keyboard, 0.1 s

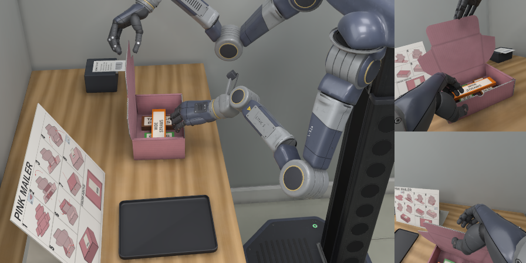R -201 777 1410, 6 77 -64, -100 3 -6, 33, tips 15 23 124, 21 71 125, 4 70 125, -12 71 121, -27 74 109. L -27 984 1336, -27 87 42, 96 27 5, 28, tips 16 -27 124, 21 -69 125, 4 -70 125, -12 -70 122, -27 -72 109. Base. Camera 1080, 0 61 79, 100 -1 0

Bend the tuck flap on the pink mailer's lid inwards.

R> d1 f5 s4 x7 thumb 0 2 0 index 0 -2 0 middle 0 -3 0 ring 0 -2 0 little 0 -2 0 L> a2 f9 w3 x7 thumb 0 -1 0
